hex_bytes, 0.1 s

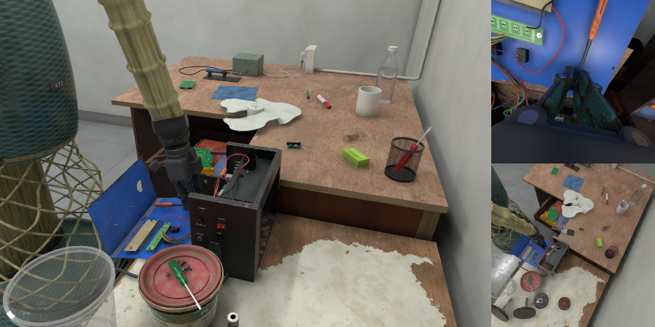R -130 592 806, 20 98 -6, 28 0 96, 12. Camera 639, 1 50 86, 100 -2 0

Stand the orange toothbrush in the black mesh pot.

8088076E3800800800FFF
